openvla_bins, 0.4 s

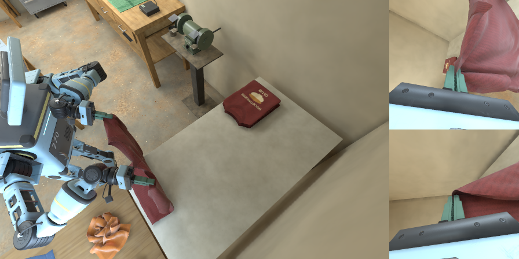R -167 204 740, 98 19 8, -19 64 75, 2. L -395 -57 898, 95 17 25, -30 67 67, 2. Base. Camera 1215, -7 -48 -88

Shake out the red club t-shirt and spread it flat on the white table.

166 116 165 124 122 128 0 166 116 166 124 107 126 0 128 128 128
